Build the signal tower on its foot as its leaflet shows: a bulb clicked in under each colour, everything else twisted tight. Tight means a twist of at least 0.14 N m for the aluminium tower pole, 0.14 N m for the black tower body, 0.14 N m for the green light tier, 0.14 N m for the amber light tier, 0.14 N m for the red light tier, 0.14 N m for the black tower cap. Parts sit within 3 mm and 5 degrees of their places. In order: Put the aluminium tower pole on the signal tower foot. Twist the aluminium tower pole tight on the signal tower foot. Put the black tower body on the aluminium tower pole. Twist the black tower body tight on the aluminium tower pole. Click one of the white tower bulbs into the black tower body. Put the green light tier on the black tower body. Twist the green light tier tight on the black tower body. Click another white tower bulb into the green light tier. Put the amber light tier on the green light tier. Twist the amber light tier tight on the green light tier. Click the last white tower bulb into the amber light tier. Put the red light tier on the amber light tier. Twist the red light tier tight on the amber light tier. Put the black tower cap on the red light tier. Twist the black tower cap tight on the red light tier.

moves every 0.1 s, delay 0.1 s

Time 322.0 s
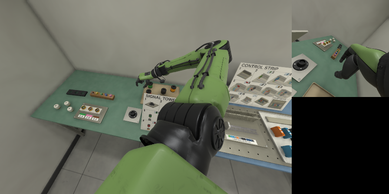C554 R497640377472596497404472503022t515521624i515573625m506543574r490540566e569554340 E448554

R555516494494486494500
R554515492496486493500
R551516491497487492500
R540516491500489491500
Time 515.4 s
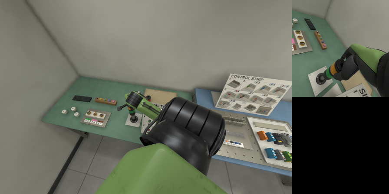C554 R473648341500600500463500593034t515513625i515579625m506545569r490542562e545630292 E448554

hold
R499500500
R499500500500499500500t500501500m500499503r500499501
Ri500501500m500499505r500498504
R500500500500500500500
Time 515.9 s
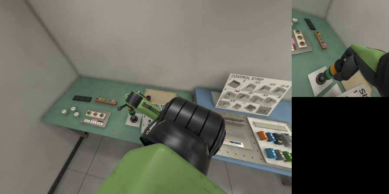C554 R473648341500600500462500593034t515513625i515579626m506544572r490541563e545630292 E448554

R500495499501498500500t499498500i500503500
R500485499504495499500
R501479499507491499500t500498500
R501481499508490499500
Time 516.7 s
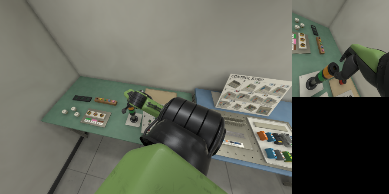C554 R476637343500598521442483580022t515521625i515572626m506544574r490540566e556624297 E448554

R513496514513486499500t500508498i501491498m500500499r500501499
R510499517512485498500t500499500i500498500m500500501r500500501
R506502519510484498500t501505499i501493499m500500499r500500499
R504505520508483498500t501509498i501490498m500500497r500500497
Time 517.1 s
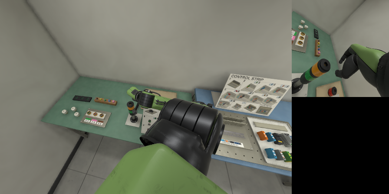C554 R480636350496593538426472562016t515524624i515567625m506544574r490540566e574606308 E448554

R503507520507482497500t500501500i500499500m500500501r500500501
R503509520505481497500t499497501i499505501m500500502r500500502
R504512519504481497500m500500502
R505515518503481496500m500500501e502460523
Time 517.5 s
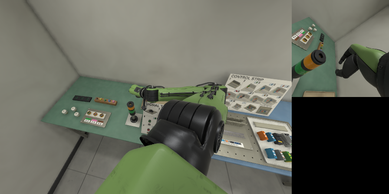C554 R481640358490590543413471541014t515526624i515566625m506544574r490540566e579590319 E448554

R508516516502481495500e499465522
R510518514502481495500
R513517513501481496500
R516517511501481496500
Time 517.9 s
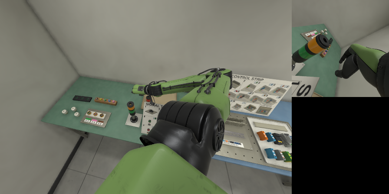C554 R486648365484589542403477511017t515524624i515568625m506544575r490540566e579573328 E448554

R519516510501481496500
R522515508502481496500
R525514507502481497500
R529513505502480498500
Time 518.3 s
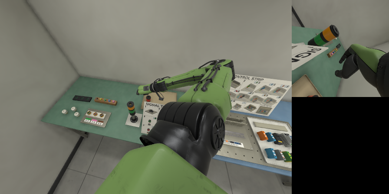C554 R495654369477589539403482483017t515524624i515568625m506544575r490540566e578567331 E448554

R532512503502480498500
R534510502503481498500
R536509500503481498500
R538508498503481499500
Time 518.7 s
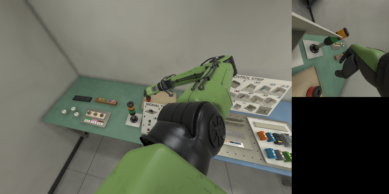C554 R508659369468588535411486456017t515524624i515568625m506544575r490540566e577564332 E448554

R541506497504481499500
R542504495504481499500
R544502494505481499500
R544501493505481500500
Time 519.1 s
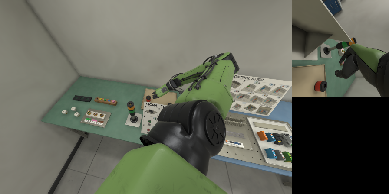C554 R526661367460586531427490433017t515524624i515568625m506544575r490540566e577562333 E448554

R540500493504483500500
R531499494503487499500
R521499496502491499500
R511499497
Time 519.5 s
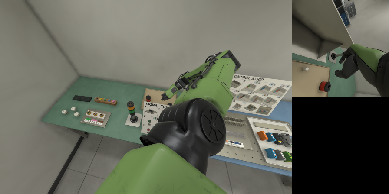C554 R539660365454585526442493419017t515524624i515568625m506544575r490540566e577561334 E448554

R505499498501498500500
hold
hold
hold
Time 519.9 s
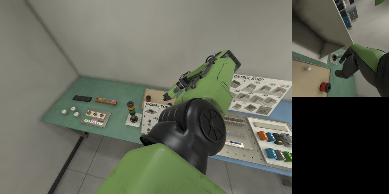C554 R541660365453584526443494418017t515524624i515568625m506544575r490540566e577560334 E448554

R500501500
R500505500e500504500
R500512499e500512500
R500520500e500518500
R500526501e500523500
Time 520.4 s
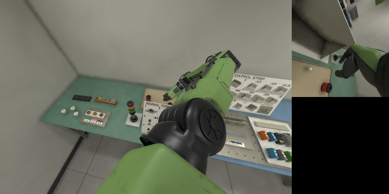C554 R541660365454585526443494418017t515524624i515568625m506544575r490540566e577561334 E448554

R500530501e501524499
R500529500e501523499
R500525500e500523500
R500524501e499522501
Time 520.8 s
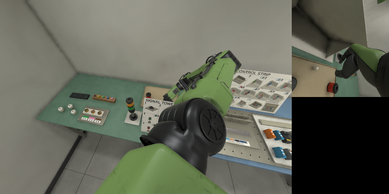C554 R541661364454585528442495418017t515524624i515568625m506544575r490540566e577561333 E448554

R500525502e500522500
R500526502e500522500
R499525501e500523500
R499525501e500522500
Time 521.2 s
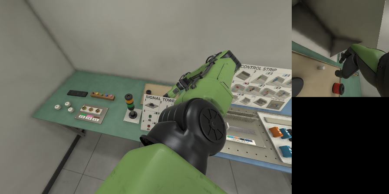C554 R541661364454585528442496418017t515524624i515568625m506544575r490540566e577561333 E448554

R500524501e499522501
R500521501e499522501
R500516501e498519501
R500508501
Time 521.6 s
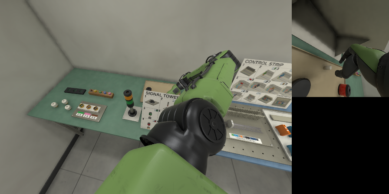C554 R541660365454585526443494418017t515524624i515568625m506544575r490540566e577561333 E448554

hold
hold
hold
hold
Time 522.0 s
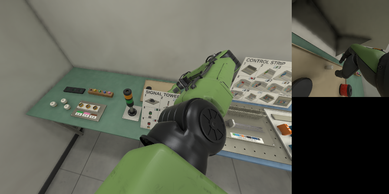C554 R541660365454584526443494418017t515524624i515568625m506544575r490540566e577561334 E448554

R499505499500503499500
R499510499501508499500
R499514499502511499500
R499516498502512498500
